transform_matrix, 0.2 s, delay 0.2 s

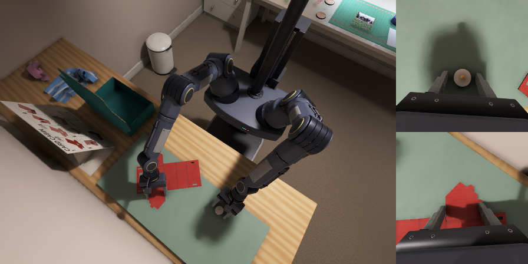R 695 -133 30, 36 30 -88, 65 -76 0, 75. L 592 155 34, 52 -13 -85, -24 -97 0, 62. Base. Camera 702 74 1025, -35 -20 -91, -55 84 3
right matrix: 0.672 0.648 0.358 0.695 0.573 -0.762 0.302 -0.133 0.469 0.002 -0.883 0.030; gripper: 0.075
left matrix: 0.823 -0.239 0.516 0.592 -0.200 -0.971 -0.130 0.155 0.532 0.004 -0.847 0.034; gripper: 0.062
base: 0.000 0.000 0.000

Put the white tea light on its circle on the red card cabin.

right matrix: 0.673 0.648 0.358 0.695 0.572 -0.762 0.303 -0.133 0.469 0.001 -0.883 0.030; gripper: 0.069
left matrix: 0.822 -0.240 0.516 0.592 -0.201 -0.971 -0.131 0.154 0.532 0.004 -0.847 0.034; gripper: 0.030
